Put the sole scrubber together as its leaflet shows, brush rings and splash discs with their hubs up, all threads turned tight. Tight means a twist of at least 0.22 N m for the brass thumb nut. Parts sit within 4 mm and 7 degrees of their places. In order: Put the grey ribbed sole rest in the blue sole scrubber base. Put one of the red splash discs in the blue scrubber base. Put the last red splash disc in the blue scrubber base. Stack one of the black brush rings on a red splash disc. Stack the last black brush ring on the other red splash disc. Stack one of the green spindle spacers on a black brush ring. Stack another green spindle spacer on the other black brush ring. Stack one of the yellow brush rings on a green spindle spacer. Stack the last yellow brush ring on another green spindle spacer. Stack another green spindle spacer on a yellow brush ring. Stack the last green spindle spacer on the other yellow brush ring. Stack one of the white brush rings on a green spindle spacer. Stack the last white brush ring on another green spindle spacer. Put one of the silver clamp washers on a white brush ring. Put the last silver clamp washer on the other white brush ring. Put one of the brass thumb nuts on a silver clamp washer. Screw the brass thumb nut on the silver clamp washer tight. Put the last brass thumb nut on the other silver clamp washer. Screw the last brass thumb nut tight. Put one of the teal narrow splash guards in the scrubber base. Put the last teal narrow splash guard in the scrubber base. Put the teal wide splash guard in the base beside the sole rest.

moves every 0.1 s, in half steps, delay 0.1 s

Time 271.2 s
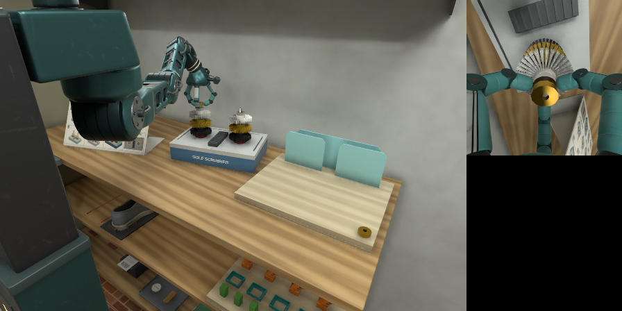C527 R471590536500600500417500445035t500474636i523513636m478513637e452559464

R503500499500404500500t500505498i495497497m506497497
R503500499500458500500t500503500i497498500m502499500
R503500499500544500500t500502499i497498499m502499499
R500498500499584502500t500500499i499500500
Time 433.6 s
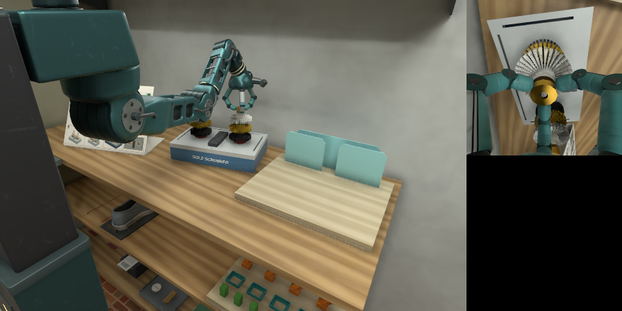C527 R512590521500600499427500431034t500475635i521512635m477513636e478566457

R500500500502470501500
Rt500500501i500500501m501500500
Rt500504497i495497496m506497496
Rt500508495i490494493m510494493
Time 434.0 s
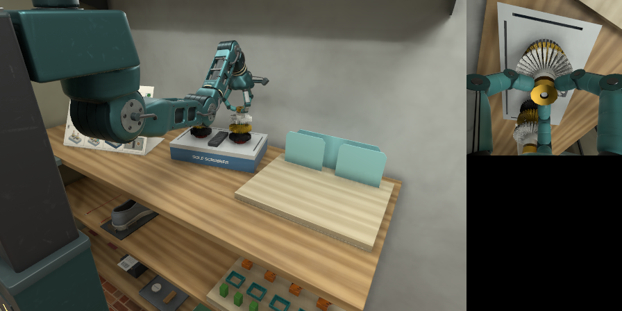C527 R512590521500600500437500422031t500476637i520512636m479512636e479567456

Rt500509495i489494493
Ri490494495
Ri492495496m508495496
Rt500506498i495497498m506497498
R501496498t500505498m505497498
Ri496497498
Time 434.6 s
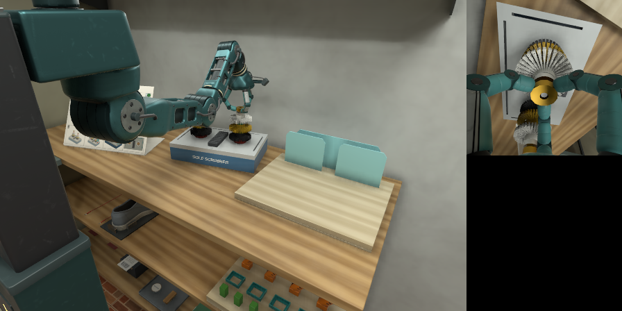C527 R512590521500600500437500422028t500477636i519511636m480512636e479567456

Rt500504498i496497498m504497498
Ri497498498m503498498
Rt500503498i498498498
Ri498498499m502498498
Ri498498499
R499500497500508500500i498498499
R499500497500538500500i498498498m503498498
R498500499500568500500t500504498i497497498m504497498
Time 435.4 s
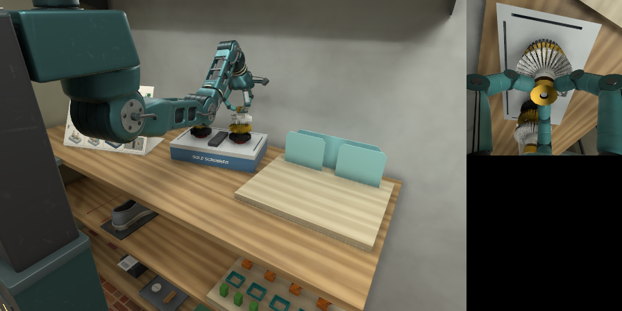C527 R512590521500600500432500427029t500477636i519511636m479512636e478567457

R498500499498580499500t500505497i496497497m505496497
R500498500499582497500t500506497i495496497m506496497
R500498500501580498500i495496497m506495497
R500498500501572498500t500505498i496497498m505496498
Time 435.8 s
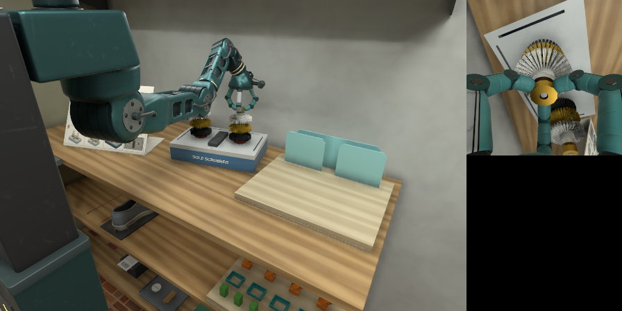C527 R512590521500600500403500478028t500478636i519511635m480512636e475557460

R500498500500548500500t500502499i498499499m502499499
Rt500499500i501500500m499500500
R500498500500478500500t500498500m499501500
R500500500500446500500t500498500i502501500m498501500
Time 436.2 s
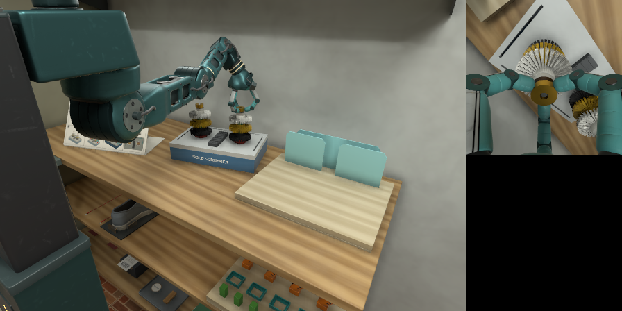C527 R512590521500600500400500504031t500477636i520511636m479512636e474551461

R500500500500430500500t500497500i502501500m498501500
R500500500500424500500
R501500498500420500500i502501500
R501502498500418500500
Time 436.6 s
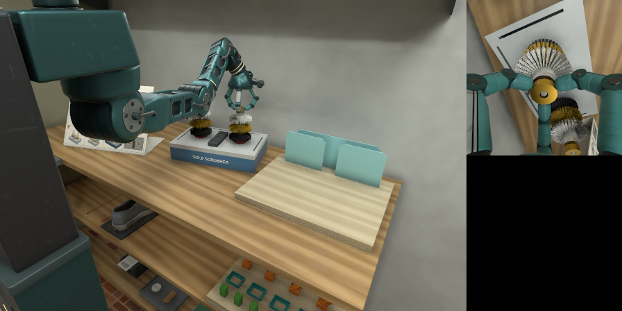C527 R512590521500600500412500452035t500474636i522513636m477513636e477565458

R502500501500434500500t500505500i497498500m504498500
R502500501500466500500
R500500500501510503500t500501500i499499500m502499500
R499500497501552503500t500502498i497499498m503498497
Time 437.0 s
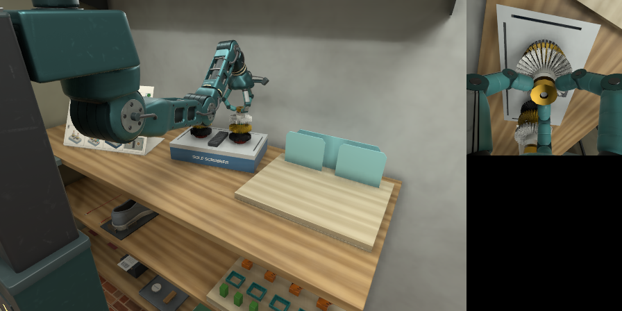C527 R512590521501600500436500423031t500477636i520512636m479512637e479567456

R499500497500576500500t500504497i494497496m507496495
R500500500499582497500t500507496i492495495m509495494
R500498500498580499500t500508496i492495495m509495495
R500498500500576500500t500508496i491495495m509495495
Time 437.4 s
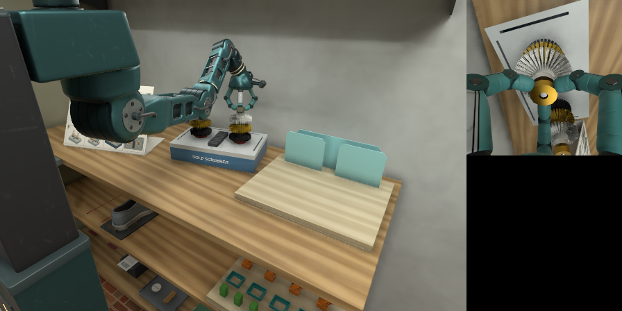C527 R512590521500600500405500469028t500477635i519511635m480511635e475559460

R503498499501564498500t500505497i494497497m506497497
R501498498501536498500t500501500i499499500m501499500
R500498500500502500500t500499500i501500500m499500500
R502498501500466500500t500498500i502501500m499501500
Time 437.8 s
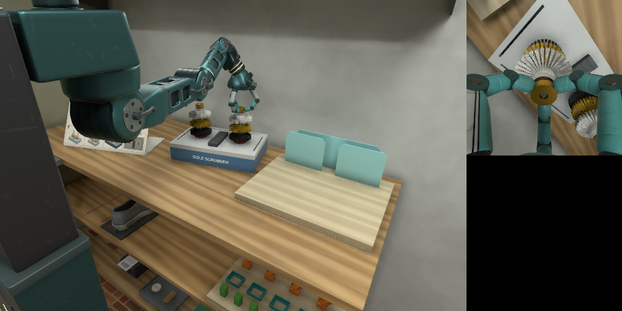C527 R512590521500600500400500505029t500476636i519511635m480512635e474550461

R503500499500440500500t500498499m498501499
R501500498500426500500
R500500500500420500500t500499500
R501500498500418500500i501500500
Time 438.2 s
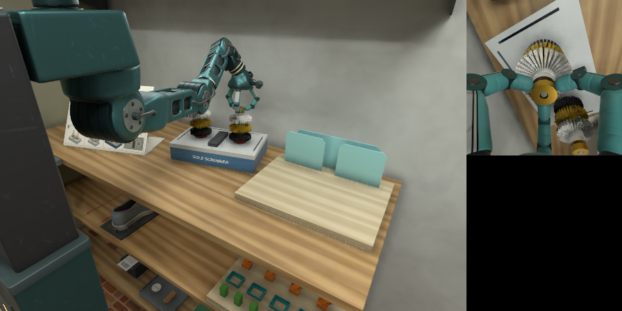C527 R512590521500600500408500460033t500474635i521512635m478513635e476563458

R501500498500422500500t500502502i500500502m500500502
R500500500499448502500t500504501i498499502m502499502
hold
R500500500502526501500t500501499i499499499m501499499
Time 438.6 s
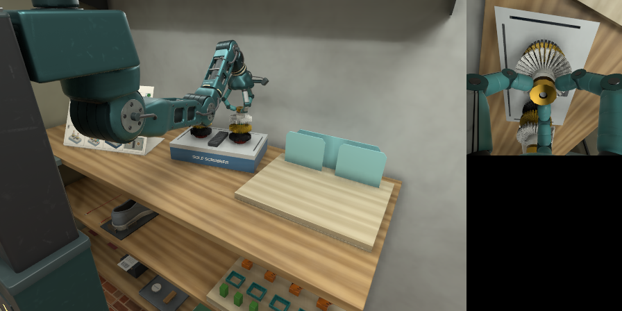C527 R512590521500600499436500423032t500476637i520512637m478513636e479567456

R500502500500564500500t500503498i496498497m504497497
R498500499500580500500t500505497i493496495m507496495
R500498500500582500500t500506496m508496495
R500498500501580498500i492495495
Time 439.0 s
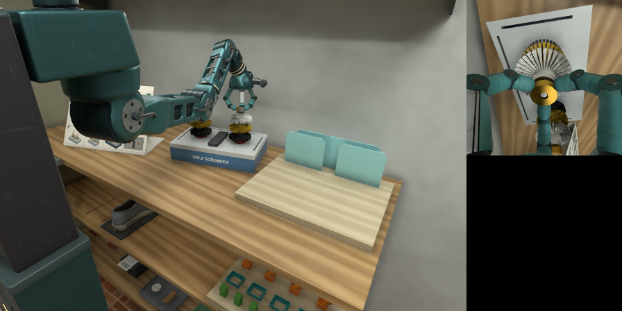C527 R512590521499600500408499460029t500477636i519511636m480512635e476561459

R500498500501576498500t500505497m507496496
R500496500501554498500t500502499i497498498m503498498
R500496500500524500500t500499500i500500501m500500501
R500498500500486500500t500498500i501501500m499501500
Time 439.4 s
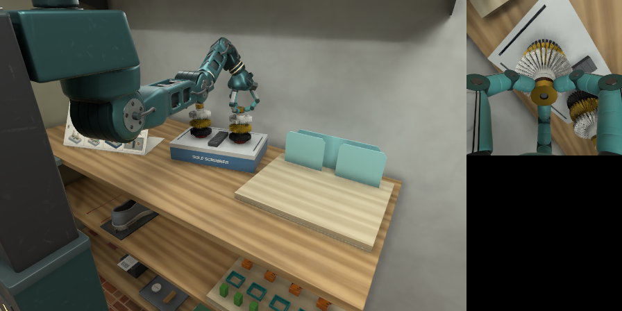C527 R512590521500600500400500505029t500477636i519511636m480512635e474549461

R500498500500452500500t500498500i501501500m498501500
R500500500500434500500t500498500i502501499m498501499
R500500500500424500500
R501502498500420500500t500498500i502501500
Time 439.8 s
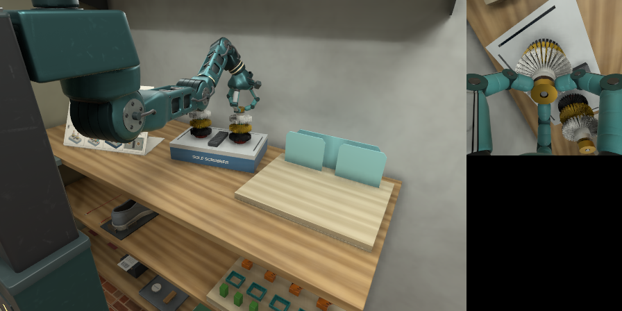C527 R512590521500600500405500469034t500475636i521512636m478513635e475562459

R501502498500418500500
R501500498500430500500t500504501i497498501m502499502
R503498499500460500500m503498502
R500500500499500502500m503498501
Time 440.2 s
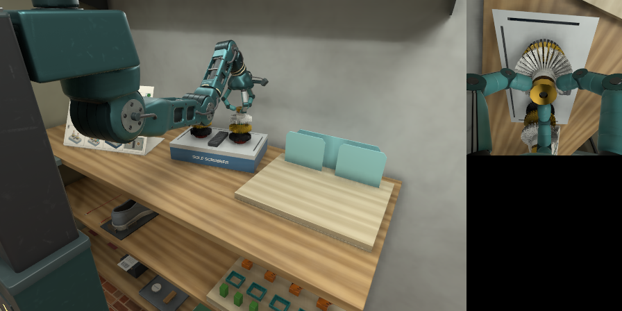C527 R512590521501600500435500424033t500476636i521512636m478513636e479568456

R500502500499542502500t500500499i499499499m501499499
R500502500500572500500t500504496i493496495m507496495
R500500500500582500500t500508494i489493491m512493491
R500498500501582498500i490494493m511494493
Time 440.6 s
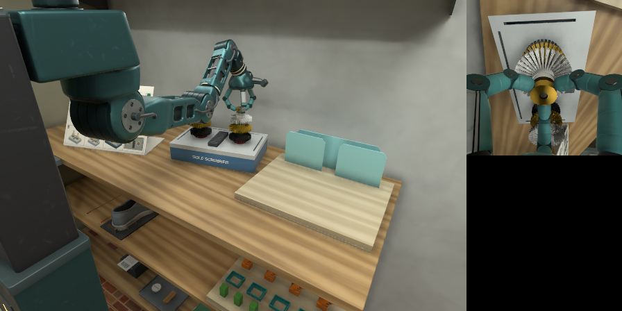C527 R512590521499600500413499451029t500477635i519511636m479512636e476563459

R500496500501578498500t500507497i491495495m509495495
R500496500501570498500t500504498i494496497m506496497
R500496500501542498500t500501499i498499499m502499499
R500496500500510500500t500499500i500500499m499500500
